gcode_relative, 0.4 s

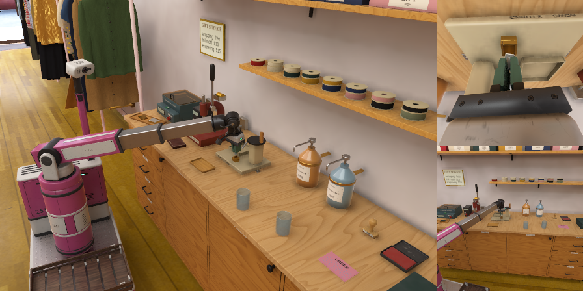R 378 898 95, -5 17 -98, -95 -30 0, 6. Camera 1902 103 983, -81 37 -45, 41 91 0

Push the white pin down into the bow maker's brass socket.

G91 G1 X-1.2 Y0.6 Z-10.9 A-0.2 B-0.1 C10.0 S0.4
